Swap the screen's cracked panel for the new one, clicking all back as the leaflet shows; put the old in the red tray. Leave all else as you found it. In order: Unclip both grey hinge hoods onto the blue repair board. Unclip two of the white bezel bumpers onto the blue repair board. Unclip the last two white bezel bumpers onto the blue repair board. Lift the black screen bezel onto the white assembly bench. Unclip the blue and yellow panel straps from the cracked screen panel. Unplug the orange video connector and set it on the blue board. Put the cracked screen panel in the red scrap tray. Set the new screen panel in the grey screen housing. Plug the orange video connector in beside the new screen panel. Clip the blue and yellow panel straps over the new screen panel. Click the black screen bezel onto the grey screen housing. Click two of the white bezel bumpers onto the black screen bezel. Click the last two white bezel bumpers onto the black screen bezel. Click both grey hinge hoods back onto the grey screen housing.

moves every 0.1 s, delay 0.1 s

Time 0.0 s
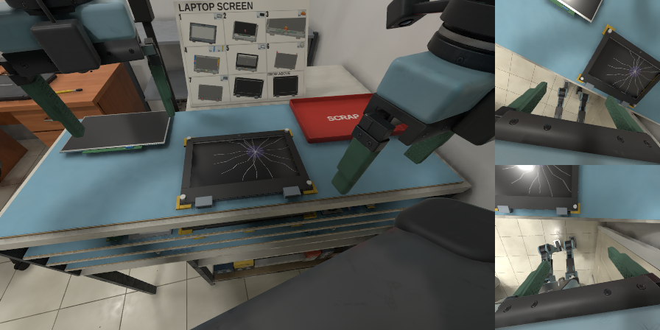C550 R542548285501600500592499538110e609522307 L458544303500600500592500538110e404504249 E478550

hold
B501502500
B502506500
B504511500
B507517500
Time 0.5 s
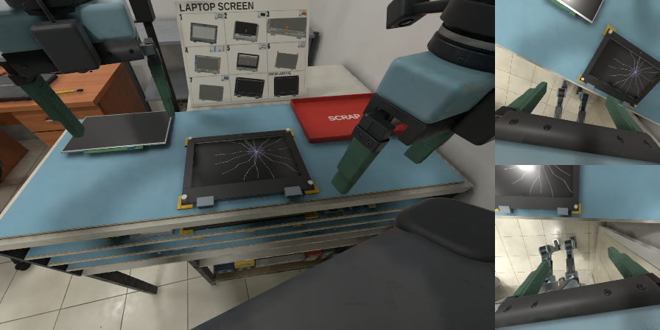C550 R542548285501600500592499538110e609522307 L458544303500600500592500538110e404504249 E478550

B509523500
B511527500
B512531500
B513533500
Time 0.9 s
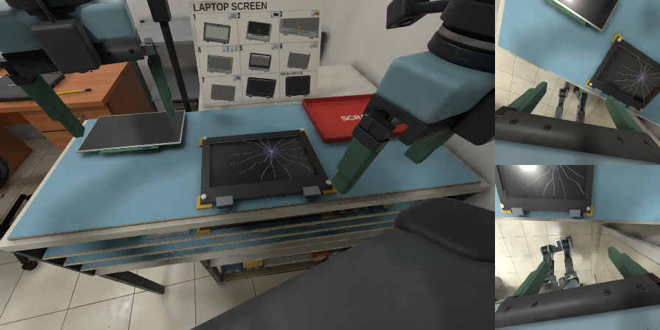C550 R542548285501600500592499538110e611522307 L458544303500600500592500538110e406504249 E478550

B514535500
B514535500
B513534500
B513533500
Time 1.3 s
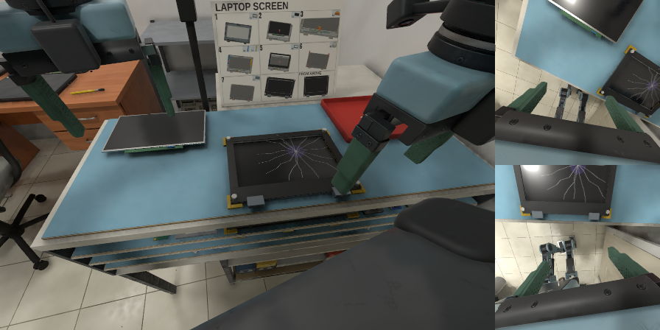C550 R542548285501600500592499538110e611522307 L458544303500600500592500538110e406504249 E478550

B512532500
B511529500
B510524500
B508519500
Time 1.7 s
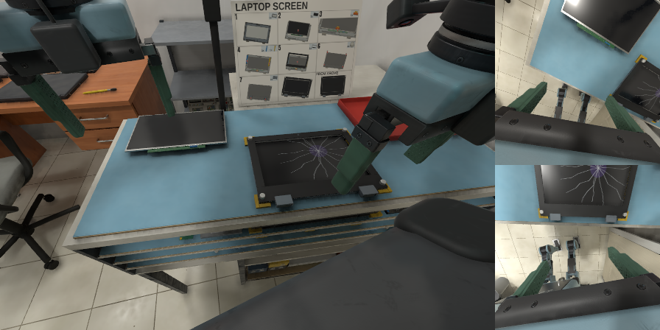C550 R542548285501600500592499538110e611522307 L459544303500600500592500538110e406504249 E478550

B505514500
B503508500
hold
hold
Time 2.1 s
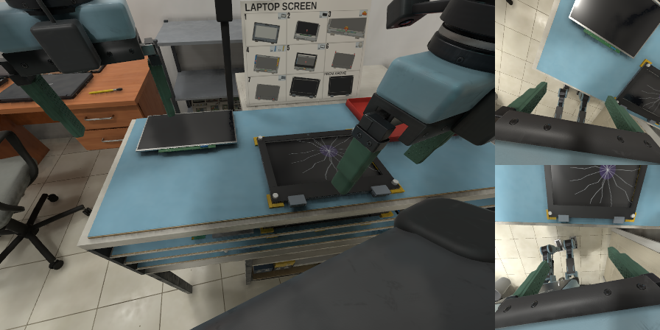C550 R542548285501600500592499538110e610522308 L459544303500600500593500538110e405504250 E478550

hold
R500501500 L500501500
Re501498499 Le499497500
Re503494499 Le498494500
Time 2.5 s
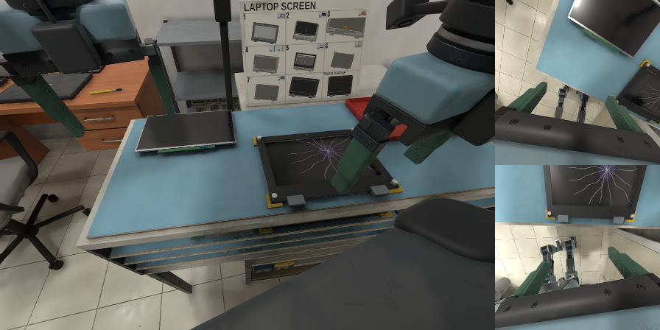C550 R542549285501600500592499538110e609522308 L458544303500600500592500538110e404504250 E478550

Re504492498 L500501500e498492500
Re504492497 Le498491499
Re504491497 Le499491499
Re504491497 L500499500e499490499
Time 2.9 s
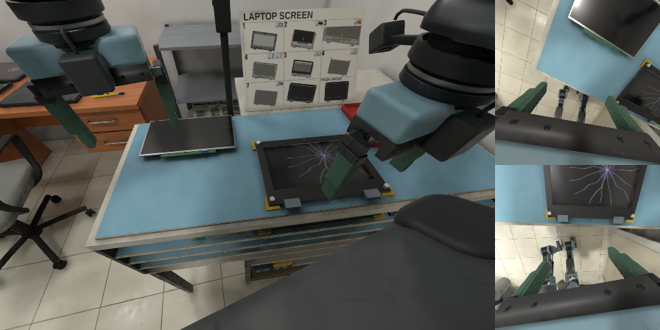C550 R541555286501600500592499538110e610526308 L458551304500600500592500538110e403507251 E478550

R500500500e503492498 Le499492500
R500499500e503494498 L500499500
hold
L500500500
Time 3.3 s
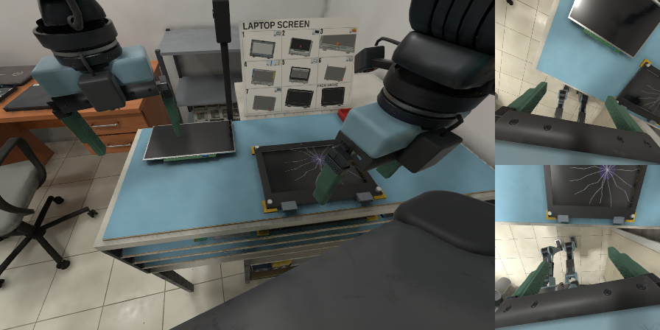C550 R541561288501600500592499538110e611528309 L457556306500600500593500538110e402509252 E478550

hold
hold
hold
hold
R500497500e496503504 L500496500e499502501
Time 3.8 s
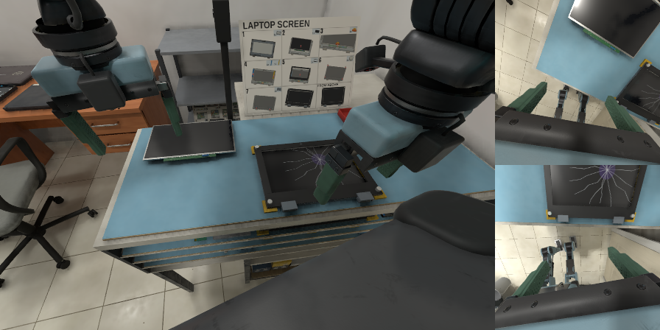C550 R541560288501600500592499538110e611527309 L457556306500600500593500538110e402509252 E478550

R500491500e492506507 L500490500e499503503
R500484500501500500500e490503508 L499483500e499501504
R500477500e489497507 L500477499501500501500e501495503
R500473500e489493505 L500472499e503489501
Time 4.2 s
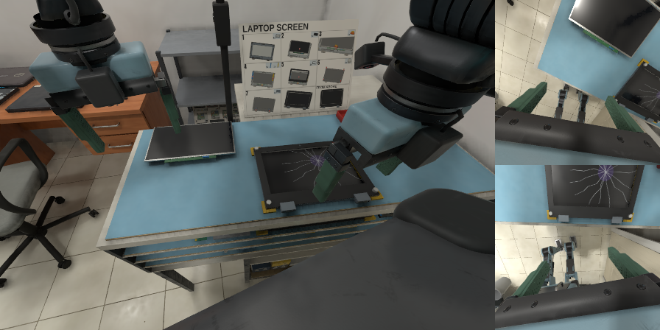C551 R540560289501600501592499538110e607533312 L457555307500600500593500538110e401514254 E478550

R500477499500500500500e492492503 L500476499e503487500
R500480499e495489500 L500479500e503485499
R500480500501500500500e497487498 L500479500e504484498
R500479500e499484496 L501479499e504483497
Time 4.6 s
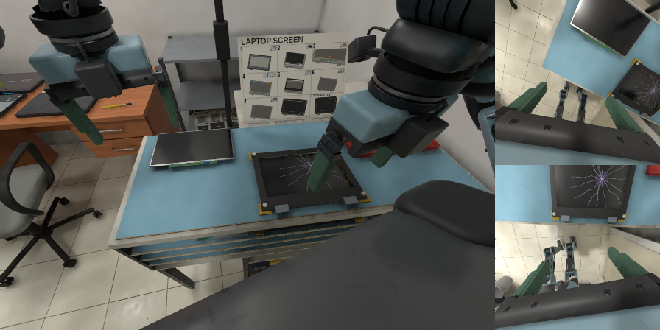C550 R539559292500600501592499538110e602539317 L455554310499600502593500538110e401518258 E478550

R500479499e502481493 L501479499501500500500e504482495
R500477499e503478492 L500477500e505481494
R500478500e504478490 L500477500e507480493
R500480500e505479488 L500480500e508481492
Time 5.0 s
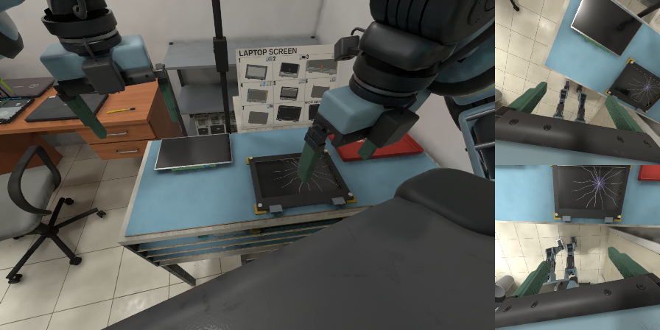C550 R536561298500600502592499538110e600542320 L453555316499600502593500538110e400521262 E478550

R500481500e506479487 L500483500e509482491
R500485501e507481485 L499488500499500500500e511485491
R500493501499500500500e506487487 L499496501e510492493
R499500502498500500500 L499503502498500499500e506501498
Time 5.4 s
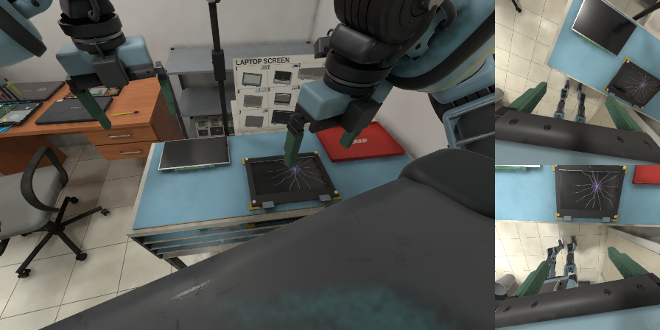C550 R532564308500600502592499538110e598544325 L448559326499600502593500538110e400525269 E478550

L499506502
hold
R500497500501500500500
hold
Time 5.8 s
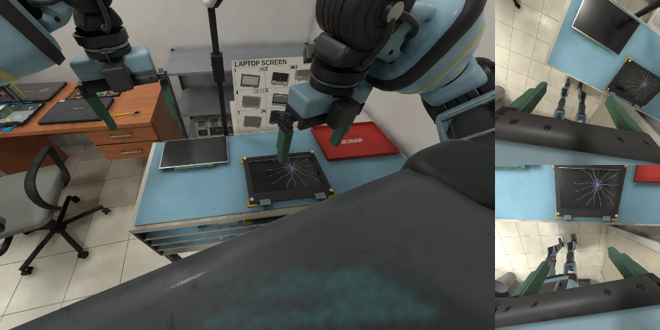C550 R531567311501600500592500538110e598546325 L447563329500600499593500538110e401528271 E478550

E502499
E517494
E539487
E556481
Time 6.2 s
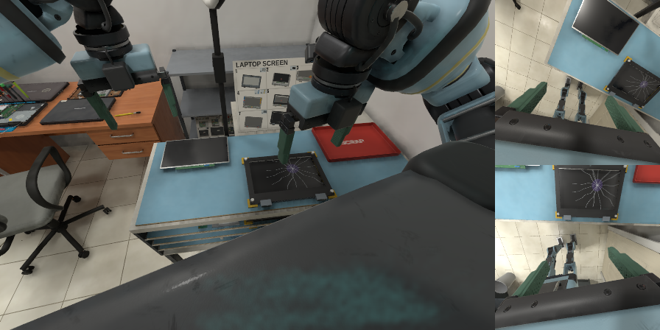C550 R532567311501600500593499537110e599546324 L449562330500600500593500536110e401528272 E479550

R500499499 E554481
hold
hold
hold
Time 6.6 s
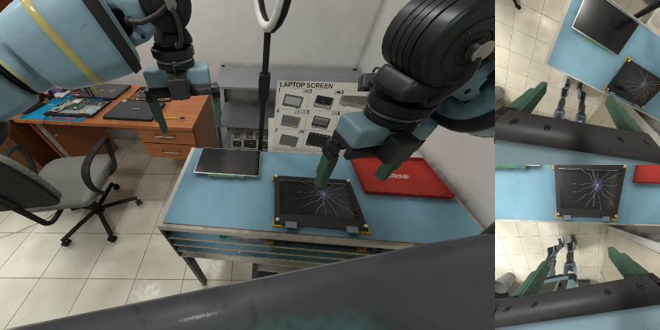C546 R549568302501600500599499516110e617547300 L471564338500600500599500516110e413529292 E491545

hold
hold
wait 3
R499501498499501501500
R495503495496502502500
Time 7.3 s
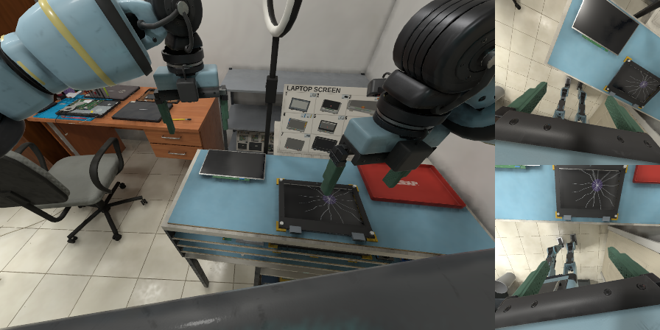C545 R550568301501600500599499514110e618547298 L474564339500600500599500514110e414529293 E492545

R491504492493503503500e500501501
R487506488490505505500e501500500 L500500500
R484507484487508506500e502501499
R481506481484510507500e501502499
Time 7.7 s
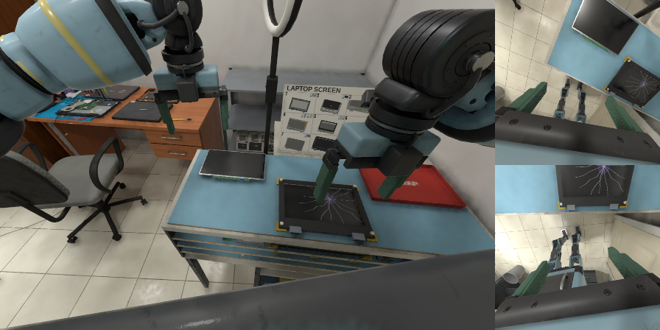C545 R546571296495599488600506507110e619547298 L474564338500600500599500514110e414529293 E492545

R478504478481513508500e502502498
R475503475477516508500e502504498
R471500474473519507500e502504498
R469495476470521506500e502504498
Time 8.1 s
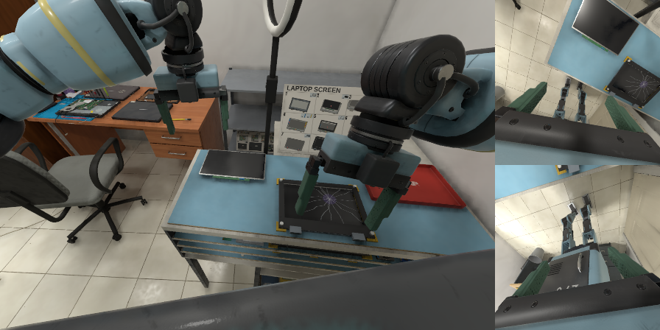C545 R535572286479589460597515482110e619549298 L474564339500600500599500514110e414530293 E492545

R467490479467524505500e503504497
R466487484464527503500e504505497
R465484492461529501500e504505497
R465483502459531498500e504506497
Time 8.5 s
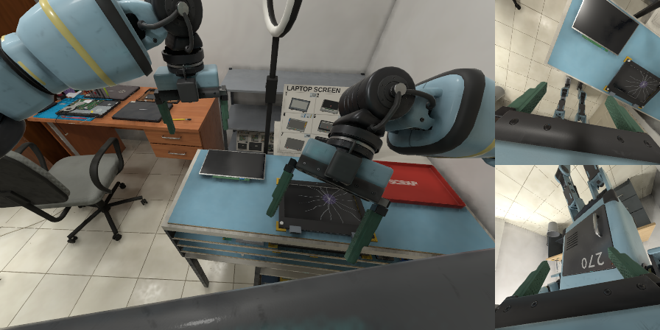C545 R521568277455560434582500443110e619550297 L474564339500600500599500514110e414529293 E492545

R465483512457532496500e504506496
R467487522456532494500e504505496
R469493533455533492500e504505496
R474502541455533491500e504506496
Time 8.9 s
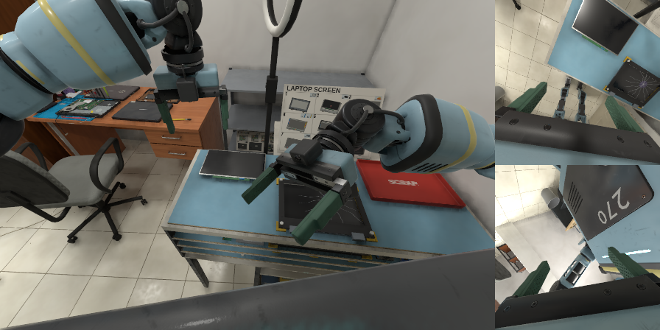C545 R506562283426522437547449428110e620552296 L474564339500600500599500514110e414529293 E492545

R480510547456532490500e504505496
R486519550457531489500e504505496
R492526551459530489500e504504496
R498534548461528490500e503504496
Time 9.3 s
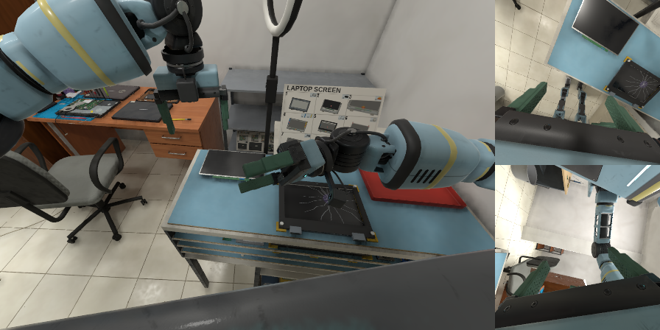C545 R497567303405505470506407464110e622554294 L474564338500600500599500514110e414529293 E492545

R504539544463527490500
R508541539467524490500
R511542533471522491500
R513538526476519492500
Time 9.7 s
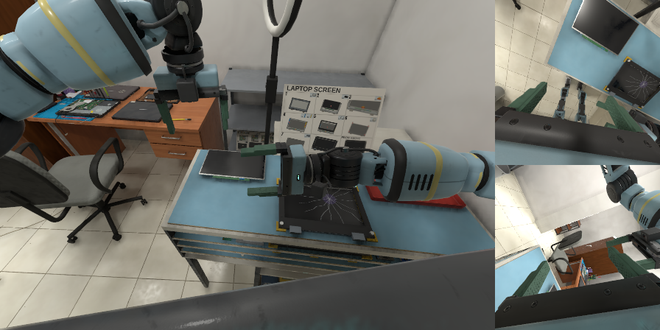C545 R499584321401513503487403518110e623556293 L474564339500600500599500514110e414529293 E492545

R513533520480517493500
R512527514484513494500
R510522509488510496500
R506513506493506497500
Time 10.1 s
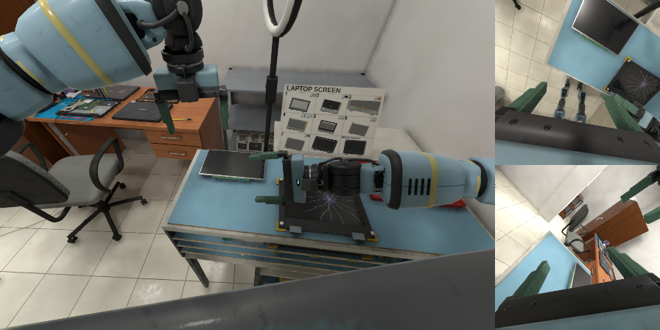C545 R504598329405526519486414548110e624557292 L474564339500600500599500514110e414529293 E492545

R502506503
R500501501499501500500
hold
hold
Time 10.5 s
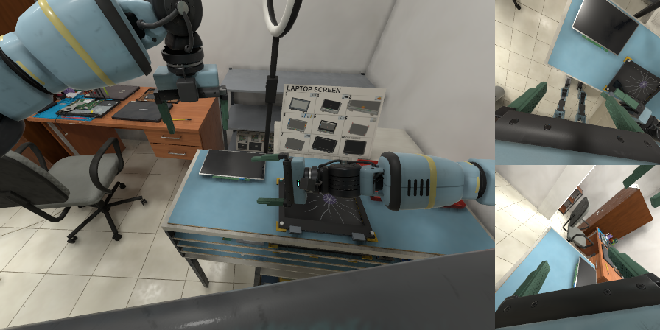C545 R505600331407529522487416553110e624557292 L474564339500600500599500514110e414529293 E492545

hold
R500500501
R501501504497502499500
R503502508492507499500
R506503514488512498500
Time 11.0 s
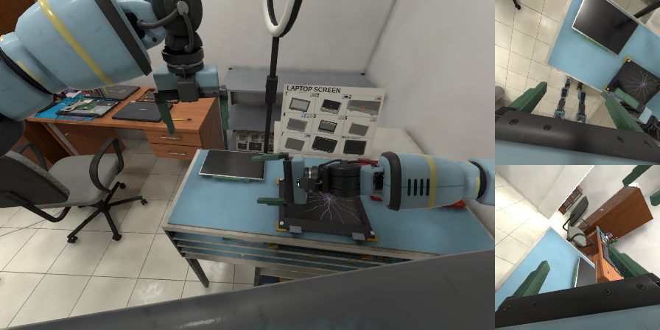C545 R505601331407530522487418555110e624557292 L474564339500600500599500514110e414529293 E492545

R510507518483516497500
R514509521478520497500
R518512521474524497500
R523514519471527496500
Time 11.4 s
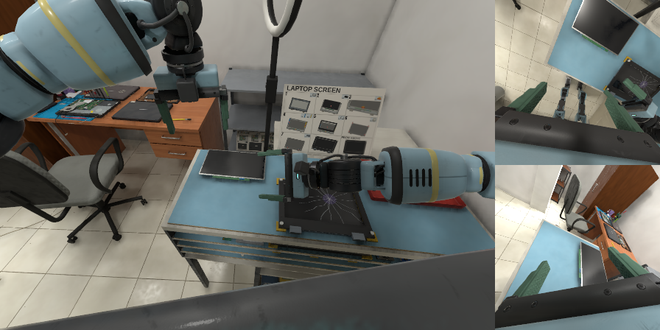C545 R509603339415541534499435576110e623553293 L474564339500600500599500514110e414529293 E492545

R528517515470530495500
R533518509468533493500
R536518501468534493500e498485502
R538516494469535492500e497482502
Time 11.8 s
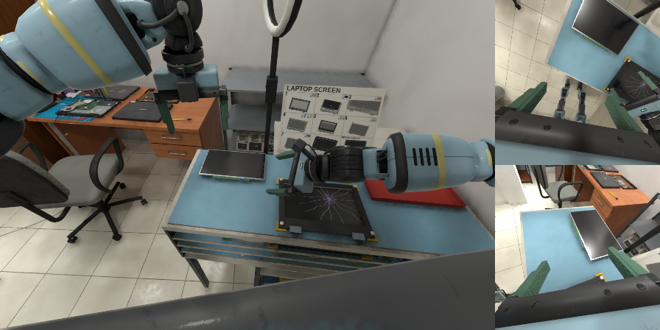C545 R521611346438565543534473590110e623548294 L474564339500600500599500514110e414529293 E492545

R539514486470534491500e497483501
R538509480472533490500e497483501
R536507475474531489500e497484501
R533502474477528489500e497485501
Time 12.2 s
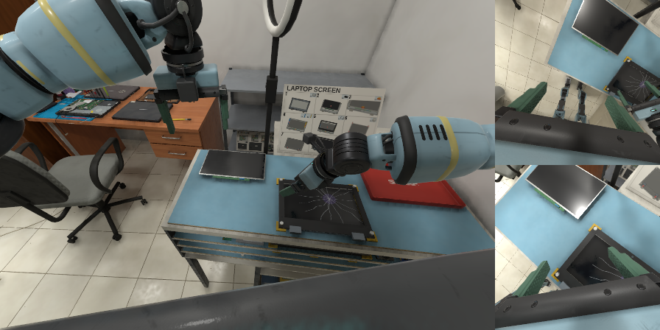C545 R538617341469590532575502566110e622540294 L474564339500600500599500514110e414529293 E492545

R528497475481524489500e497486500
R523497476484520490500e497490501
R518494480487516492500e498491500
R513497485490511493500e498494501
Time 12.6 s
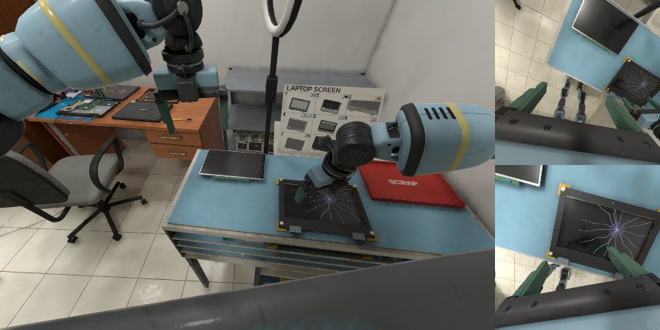C545 R551616330493599511594503533110e621535294 L474563339500600500599500514110e414529293 E492545

R507496492495506496500
hold
R501501499
hold
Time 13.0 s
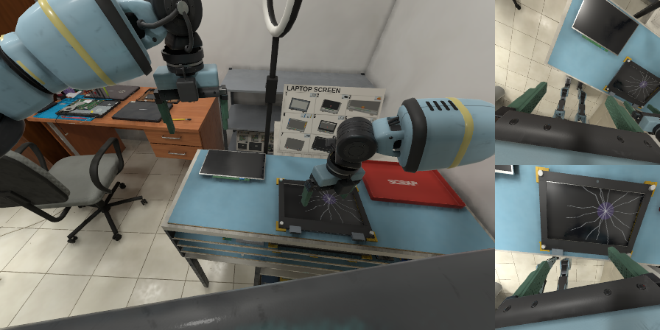C545 R555615325500600502598500522110e621533294 L473564339500600500599500514110e414530294 E492545

hold
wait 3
R499500500
hold
hold
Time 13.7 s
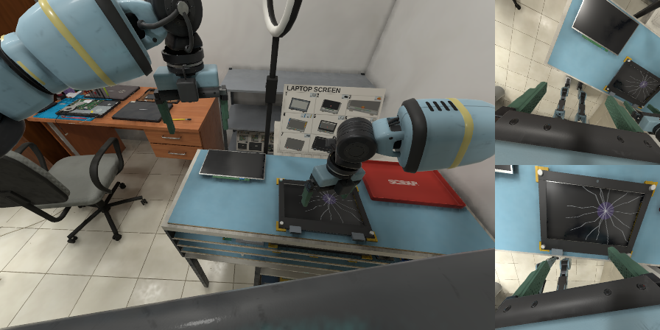C545 R555615325500600502597500522110e621533294 L474564339500600500599500514110e414529293 E492545

hold
B501500497
B503500485
B507499468
B510498452
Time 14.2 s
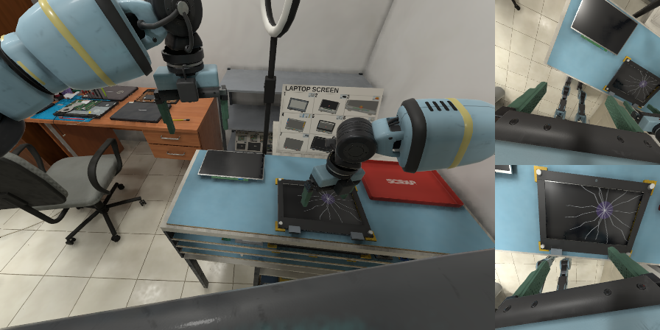C545 R555615325500600502597499522110e621533294 L474564339500600500599500514110e414529294 E492545

B512497442
B514496436
B514496436
B512497441
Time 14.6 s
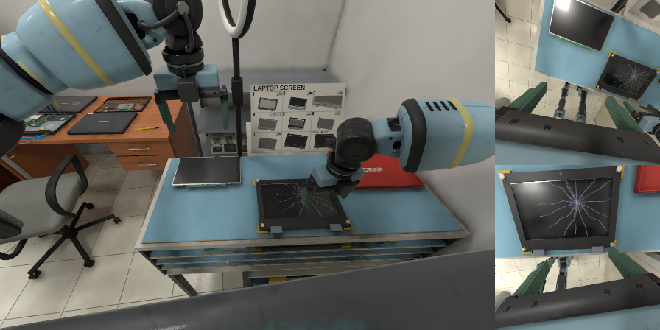C545 R555615325500600502597500522110e621533294 L474564339500600500599500514110e414529293 E492545

B510497453
B507498467
B503499484
hold
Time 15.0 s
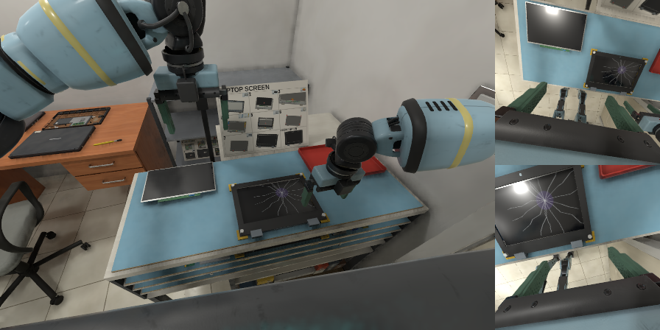C545 R555615325500600502597500522110e621533294 L473564339500600500599500514110e414529293 E492545

hold
hold
hold
hold
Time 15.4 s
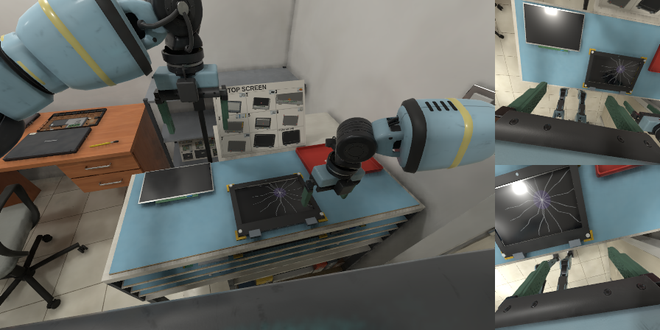C545 R555615325500600502597500522110e621533294 L474564339500600500599500514110e414529294 E492545

R500506500500500500460 L505508497500500500460e499498499
R499512500499500500460 L509517493500499500460e499498499
R499519500499500500460 L514528489500499500460e500506501
R499523500499500500460 L519536486500499500460
